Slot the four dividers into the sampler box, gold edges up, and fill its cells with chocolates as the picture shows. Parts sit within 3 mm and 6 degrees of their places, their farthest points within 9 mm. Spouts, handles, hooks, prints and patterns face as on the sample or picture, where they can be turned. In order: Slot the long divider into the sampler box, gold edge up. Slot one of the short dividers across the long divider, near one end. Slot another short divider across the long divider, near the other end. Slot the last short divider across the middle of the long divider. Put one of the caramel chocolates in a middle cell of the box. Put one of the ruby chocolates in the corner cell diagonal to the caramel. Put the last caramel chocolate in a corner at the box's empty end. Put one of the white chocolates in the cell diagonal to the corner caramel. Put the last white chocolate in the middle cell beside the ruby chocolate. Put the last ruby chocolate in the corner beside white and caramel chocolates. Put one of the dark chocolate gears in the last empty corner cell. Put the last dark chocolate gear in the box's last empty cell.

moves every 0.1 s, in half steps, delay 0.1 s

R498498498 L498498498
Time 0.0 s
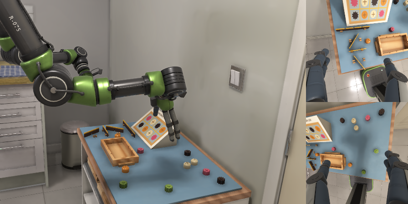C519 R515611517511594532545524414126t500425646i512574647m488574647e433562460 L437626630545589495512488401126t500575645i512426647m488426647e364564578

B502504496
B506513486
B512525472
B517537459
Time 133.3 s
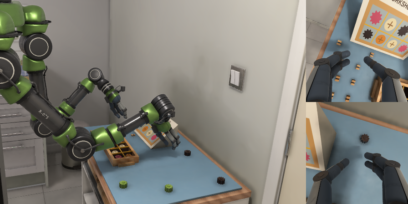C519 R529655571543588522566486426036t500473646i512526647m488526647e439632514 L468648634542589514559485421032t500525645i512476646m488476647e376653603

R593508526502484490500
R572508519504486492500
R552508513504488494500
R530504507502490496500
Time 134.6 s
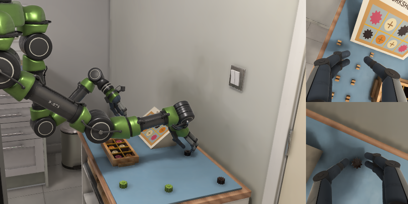C519 R547661576545585529574482435035t500473646i512526647m488526647e454616518 L468648634542589514559485421032t500525645i512476646m488476647e376653603

Rt500505500i500495500m500494500
Rt500502499i500498499m500498499
R498500498t500507498i500495498m500495498
Rt500512496i500491497m500491497
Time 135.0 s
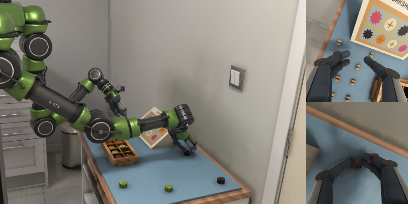C519 R547664576545585529575483436025t500478645i512520646m488521647e454616518 L468648634542589514559485421032t500525645i512476646m488476647e376653603

Rt500514495i500490497m500488496
Rm500487496
Rt500510497i500496499m500486496
R494488498t500507498i500499500m500488497
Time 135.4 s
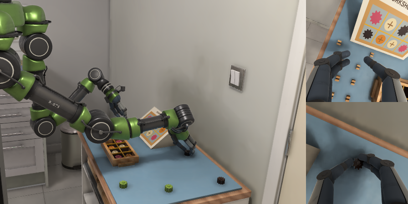C519 R547664576545585529575483436015t500483643i512511643m488521646e454616518 L468648634542589514559485421032t500525645i512476646m488476647e376653603

R486470500498500502500t500505499i500501501m500489497
R464456503496498504500t500503499i500502501m500490497
R430452509492498506500t500502500i500503502m500492498
R396458512490496508500t500501500i500504501m500493498
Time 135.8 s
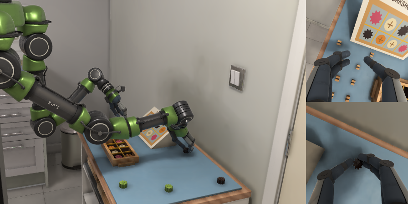C519 R543659576543586528575483437016t500483644i512512644m488520647e452619518 L468648634542589514559485421032t500525645i512476646m488476647e376653603

R374466515490496510500t500501500m500494498
R364474513494496510500t500501500i500503501m500495499
R358480515496496510500t500501500i500503501m500496499
R356486515500496508500m500495499
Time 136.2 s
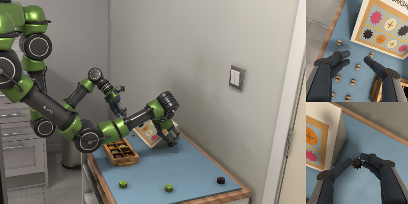C519 R525655578539589525577483439019t500481645i512515645m488520647e443627519 L468648634542589514559485421032t500525645i512476646m488476647e376653603

R354490515502496506500i500501500
R354492515504496506500
R354494513506496504500
R354496515506494502500
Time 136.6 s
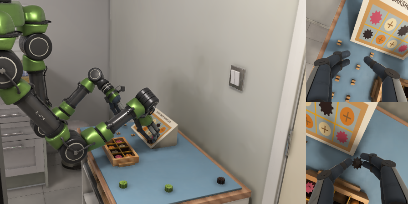C519 R502653581536590526579486440020t500480645i512516646m488520647e430637517 L468648634542589514559485421032t500525645i512476646m488476647e376653603

R354500515506494500500
R358502515506496496500
R362504513506496494500
R374504511504498490500
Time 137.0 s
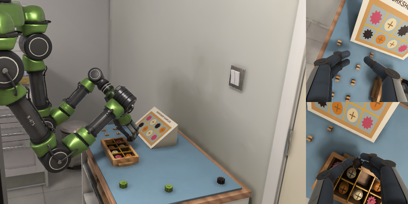C519 R479653584536588530580487442020t500480645i512516646m488520647e415645513 L468648634542589514559485421032t500525645i512476646m488476647e376653603

R390506510502498488500
R410506508500498488500
R430508507500498488500
R452506505
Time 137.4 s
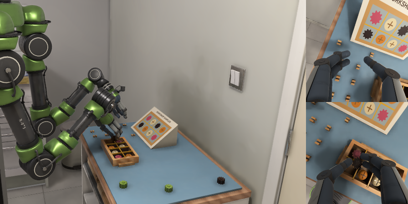C519 R462654585541586531580483442020t500480645i512516646m488520647e402650508 L468648634542589514559485421032t500525645i512476646m488476647e376653603

R472504501
hold
hold
hold
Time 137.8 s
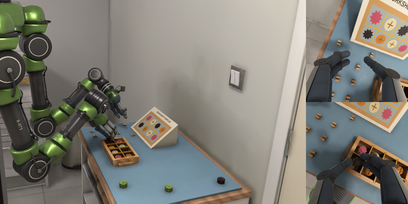C519 R457655586543584532580481443020t500480645i512516646m488520647e397651505 L468648634542589514559485421032t500525645i512476646m488476647e376653603

R498502498498506500500
R498506498498510500500
R498510500498512500500
R500514498
hold
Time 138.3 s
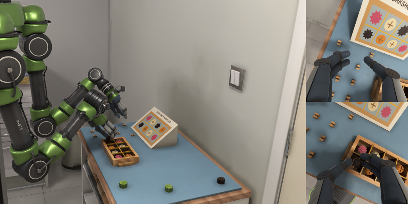C519 R457656586544585529577480440020t500480645i512516646m488520647e397651505 L468648634542589514559485421032t500525645i512476646m488476647e376653603

R498506498t500501500m500496499
Rm500499500
Rt500499500i500501500m500501500
Rt500498500i500503500m500502500
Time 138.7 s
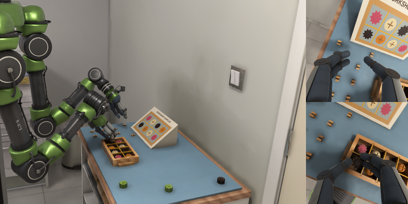C519 R458657586545585528576480438021t500480646i512516646m488520647e396651505 L468648634542589514559485421032t500525645i512476646m488476647e376653603

Rt500497500i500504500m500503500
Rt500496500i500504500m500504500
Rt500497500m500503500
hold
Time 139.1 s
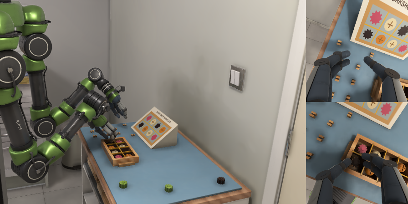C519 R457657586545585528576480438027t500477646i512520646m488523647e396651505 L468648634542589514559485421032t500525645i512476646m488476647e376653603

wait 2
R500490498500504502500t500505500i500497501m500494500
R500480498500508506500
R500474500500516514500t500505500i500497501m500494500
R500474500500522522500t500505500i500495500m500494499
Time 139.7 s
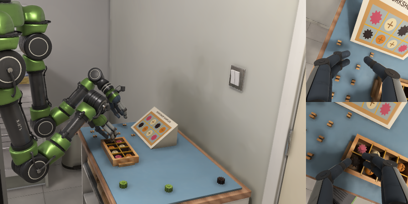C519 R458656586545585527575481437024t500479646i512519646m488521647e397651505 L468648634542589514559485421032t500525645i512476646m488476647e376653603

R500476500499528528500t500505500i500495500m500494500
R500480500499532532500t500505500i500495500m500494500
R500484500499534532500t500505500i500495500m500495500
R500488500497534532500t500502499i500498499m500498499
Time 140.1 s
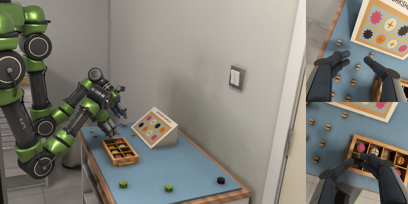C519 R458653586536591521568490427012t500485646i512514647m488514647e401650510 L468648634542589514559485421032t500525645i512476646m488476647e376653603

R500492500495534530500t500507497i500494498m500494498
R500494500493536530500t500502499i500498499m500498499
R500498500493536530500t500506498i500495499m500495499
R500500500491536528500t500509496i500493497m500492497
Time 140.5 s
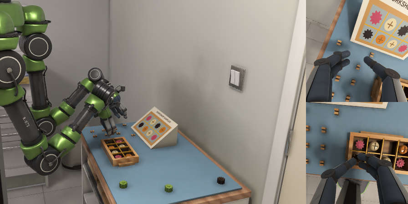C519 R458652586523596514554499416002t500491644i512510645m488509646e405648513 L468648634542589514559485421032t500525645i512476646m488476647e376653603

R500502500491534526500t500510496i500492497m500492497
R500504500492534524500t500494503i500504502m500503502
R500504500492530520500t500493504i500505503
R500506498492526518500m500505502
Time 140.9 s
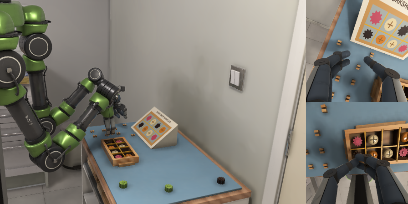C519 R458652586510599506536502407000t500495642i512506644m488505645e409646516 L468648634542589514559485421032t500525645i512476646m488476647e376653603

R500506498492520514500
R500504498494514510500
R500502500496510506500
hold
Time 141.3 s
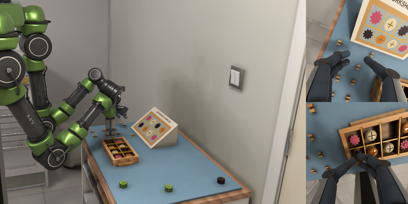C519 R458653586501600500524500403003t500490645i512510647m488510647e410645518 L468648634542589514559485421032t500525645i512476646m488476647e376653603

hold
hold
hold
R498508496502498500500
R498520496
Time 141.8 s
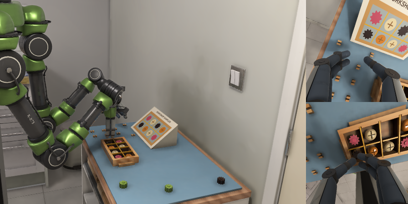C519 R458653586500600499522499402003t500490645i512510647m488510647e411645518 L468648634542589514559485421032t500525645i512476646m488476647e376653603

R498528496
R498530496502500500500
R498528498
R498524498
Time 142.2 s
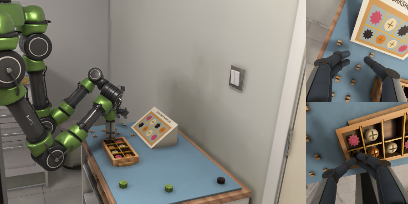C519 R458657586500600500522500403003t500490645i512510647m488510647e409646517 L468648634542589514559485421032t500525645i512476646m488476647e376653603

hold
R498508498
R498502496
Rt500499500
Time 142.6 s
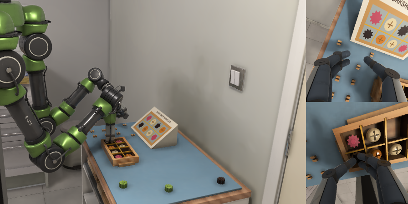C519 R458660586500600500522500403003t500489645i512510647m488510647e408647515 L468648634542589514559485421032t500525645i512476646m488476647e376653603

R500500494
R500500494
hold
hold
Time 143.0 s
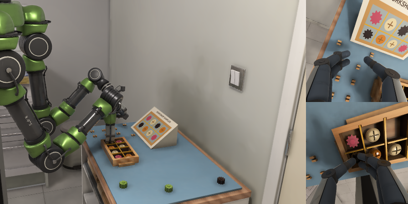C519 R458660585500600500522500402004t500489645i512510647m488510647e408647515 L468648634542589514559485421032t500525645i512476646m488476647e376653603

hold
R498496498
R498490498
R498482498
R498474498
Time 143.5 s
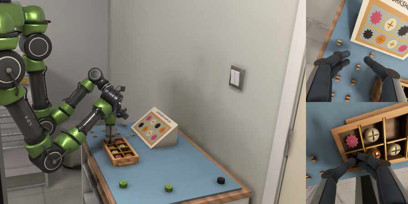C519 R458660585500600500522500402004t500489645i512510647m488510647e408647515 L468648634542589514559485421032t500525645i512476646m488476647e376653603

R492466496
R486462496
R482462496
R482468496
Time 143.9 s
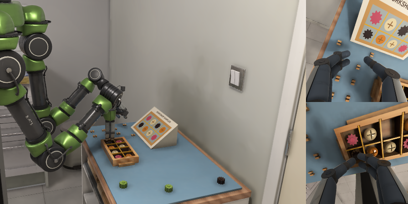C519 R457655585500600500522500402004t500489645i512510647m488510647e409646516 L468648634542589514559485421032t500525645i512476646m488476647e376653603

R486478496
hold
hold
hold
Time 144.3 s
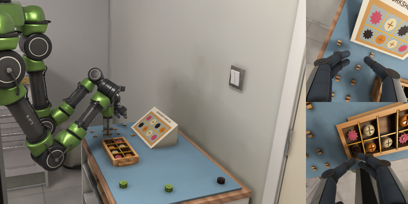C519 R455652584500600500522500403004t500489645i512510647m488510647e409646517 L468648634542589514559485421032t500525645i512476646m488476647e376653603

hold
R508496482
R521494466
R531496451
R535502445
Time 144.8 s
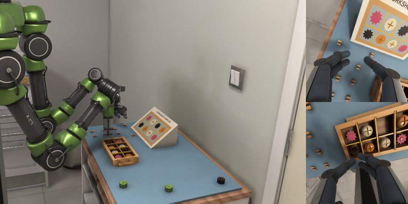C519 R456651583500600500522500402004t500489645i512510647m488510647e410646516 L468648634542589514559485421032t500525645i512476646m488476647e376653603

R531510453
R523514462
R512512478
R504508488
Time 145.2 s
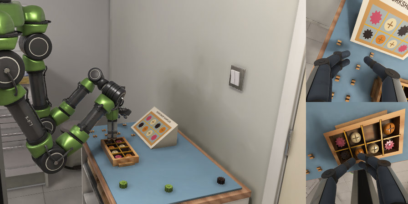C519 R462652575500600501522501402004t500489645i512510647m488510647e411647513 L468648634542589514559485421032t500525645i512476646m488476647e376653603

hold
hold
hold
R498508498
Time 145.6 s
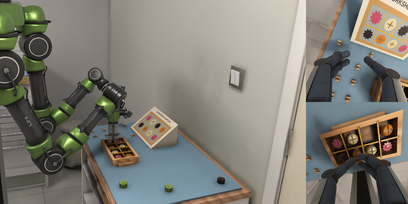C519 R462653574500600500522500403004t500489645i512510647m488510647e411647512 L468648634542589514559485421032t500525645i512476646m488476647e376653603

R498518498
R498528498
R500530500
R500528500500500498500
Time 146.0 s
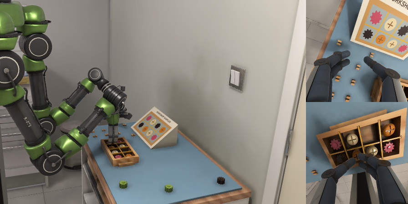C519 R462656574500600500522500403004t500489645i512510647m488510647e410647512 L468648634542589514559485421032t500525645i512476646m488476647e376653603

R498524498
R498516498
hold
hold
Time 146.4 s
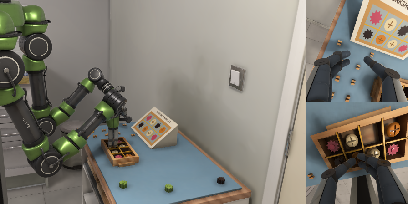C519 R462660574500600500522500403004t500489645i512510647m488510647e408648510 L468648634542589514559485421032t500525645i512476646m488476647e376653603

R500498500
R500498502
hold
hold
hold
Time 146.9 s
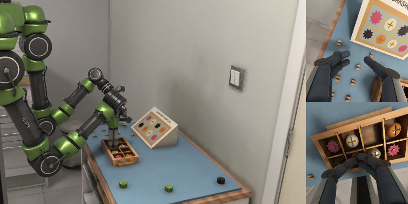C519 R462660574500600500522500403004t500489645i512510647m488510647e408648510 L468648634542589514559485421032t500525645i512476646m488476647e376653603

hold
R498496498
R498490498
R498482498
R498474498
R494466498
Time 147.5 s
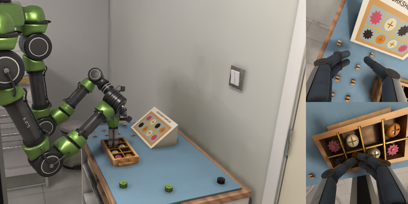C519 R462659574501600500522500403004t500489645i512510647m488510647e408648511 L468648634542589514559485421032t500525645i512476646m488476647e376653603

R488462496
R482464496
R480470496
R486480496
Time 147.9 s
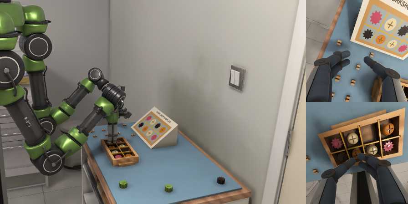C519 R461654574501600500522500403004t500489645i512510647m488510647e410647512 L468648634542589514559485421032t500525645i512476646m488476647e376653603

hold
R496494498
hold
hold
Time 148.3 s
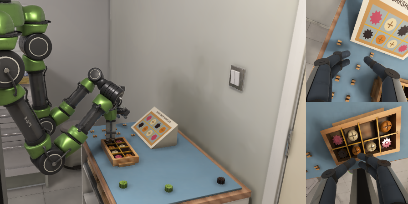C519 R460651574501600500522500403004t500489645i512510647m488510647e410647512 L468648634542589514559485421032t500525645i512476646m488476647e376653603

hold
R510498492502502492500t500492500i500509500m500509500
R528500483504502484500t500484500i500516500m500516500
R557500467508500476500t500486500
R583502454511500472500
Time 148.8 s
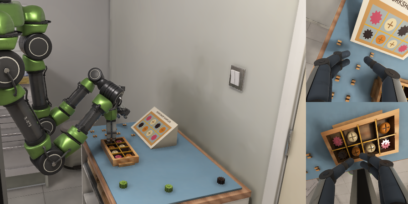C519 R461651573504600501522500402018t500481646i512517647m488517647e409647512 L468648634542589514559485421032t500525645i512476646m488476647e376653603

R605502444511500470500
R617504440509500472500
R623502438506500476500
R625502437504500480500
